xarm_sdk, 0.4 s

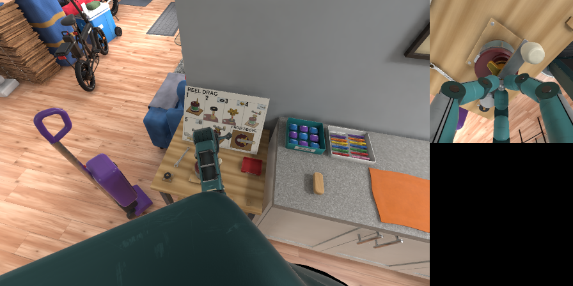R 214 495 160, -5 1 -100, -55 -84 2, 8, tips 0 -12 152, 11 6 153, -11 6 152. Base. Head 66 54. Camera 60 67 897, 24 54 -81, 91 -41 0
arm.set_servo_cartesian([214.5, 495.5, 159.7, 179.0, 2.8, -33.3])
arm.set_gripper_position(45)
arm.move_thumb(0.0, -12.0, 152.5)
arm.move_index(10.7, 6.2, 152.7)
arm.move_middle(-10.8, 6.2, 152.1)
base.move(0.0, 0.0, 0.0)
head.move(65.9, 54.0)

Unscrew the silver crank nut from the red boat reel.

arm.set_servo_cartesian([213.8, 494.5, 161.3, 178.3, 2.2, -54.5])
arm.set_gripper_position(96)
arm.move_thumb(0.0, -17.9, 152.6)
arm.move_index(15.4, 8.6, 152.9)
arm.move_middle(-15.4, 8.6, 152.2)
